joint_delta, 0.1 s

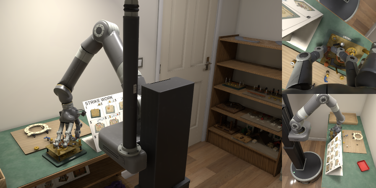R joints 4 38 25 115 -39 51 -93, 479 121 94, -17 -9 -98, -47 88 0, 9, tips 0 -17 176, 30 126 155, 0 15 178, -30 123 159. Torso joints 849. Base. Camera -746 699 842, 71 -61 -35, -65 -76 3

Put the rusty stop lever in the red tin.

R506494501504501502493491t500508497i500500501m500489496r500501499 B500500500
